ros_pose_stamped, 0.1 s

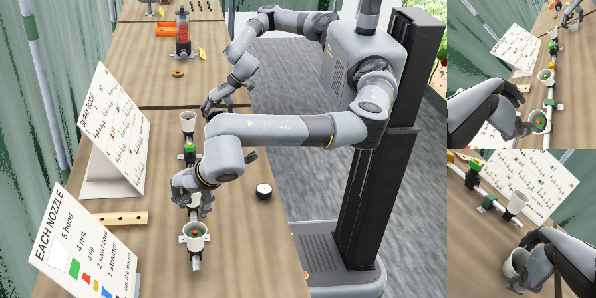R 494 -119 901, 0 0 -100, 100 6 0, 65, tips 17 6 123, 27 87 124, 6 88 124, -13 40 67. L 607 521 1045, 0 0 -100, -67 74 1, 40, tips 17 -18 124, 26 -75 124, 6 -75 124, -13 -40 67. Base. Camera 622 1250 1716, -9 -81 -57, -100 9 2
right_pose: {position: {x: 0.4944, y: -0.1185, z: 0.9006}, orientation: {x: -0.684, y: -0.730, z: 0.001, w: 0.002}}
right_gripper: {position: 0.0653}
right_thumb: {thumb_x: 0.0171, thumb_y: 0.0059, thumb_z: 0.1233}
right_index: {index_x: 0.0273, index_y: 0.0875, index_z: 0.1243}
right_middle: {middle_x: 0.0056, middle_y: 0.0880, middle_z: 0.1242}
right_ring: {ring_x: -0.0131, ring_y: 0.0403, ring_z: 0.0671}
left_pose: {position: {x: 0.6068, y: 0.5212, z: 1.0448}, orientation: {x: 0.360, y: -0.933, z: -0.002, w: 0.001}}
left_gripper: {position: 0.0402}
left_thumb: {thumb_x: 0.0170, thumb_y: -0.0184, thumb_z: 0.1235}
left_index: {index_x: 0.0261, index_y: -0.0750, index_z: 0.1245}
left_middle: {middle_x: 0.0056, middle_y: -0.0751, middle_z: 0.1243}
left_ring: {ring_x: -0.0131, ring_y: -0.0401, ring_z: 0.0667}
base: {forward: 0.0000, left: 0.0000, turn_left: 0.000}

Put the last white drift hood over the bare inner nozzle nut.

right_pose: {position: {x: 0.4946, y: -0.1186, z: 0.9010}, orientation: {x: -0.684, y: -0.729, z: 0.001, w: 0.002}}
right_gripper: {position: 0.0541}
right_thumb: {thumb_x: 0.0171, thumb_y: 0.0121, thumb_z: 0.1233}
right_index: {index_x: 0.0263, index_y: 0.0812, index_z: 0.1243}
right_middle: {middle_x: 0.0056, middle_y: 0.0828, middle_z: 0.1243}
right_ring: {ring_x: -0.0132, ring_y: 0.0403, ring_z: 0.0664}
left_pose: {position: {x: 0.6070, y: 0.5212, z: 1.0447}, orientation: {x: 0.359, y: -0.933, z: -0.002, w: 0.001}}
left_gripper: {position: 0.0405}
left_thumb: {thumb_x: 0.0171, thumb_y: -0.0181, thumb_z: 0.1235}
left_index: {index_x: 0.0257, index_y: -0.0751, index_z: 0.1244}
left_middle: {middle_x: 0.0056, middle_y: -0.0747, middle_z: 0.1245}
left_ring: {ring_x: -0.0132, ring_y: -0.0404, ring_z: 0.0665}
base: {forward: 0.0001, left: 0.0000, turn_left: 0.000}
